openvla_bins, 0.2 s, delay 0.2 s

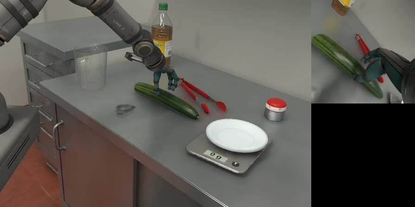R 29 -47 1147, -1 88 47, 73 -31 61, 48, tips 13 11 104, 18 70 105, 3 73 105. Camera 514, 5 -90 -44

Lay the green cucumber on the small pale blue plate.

128 132 130 128 128 128 154 128 128 128 127 128 128 128 128 128
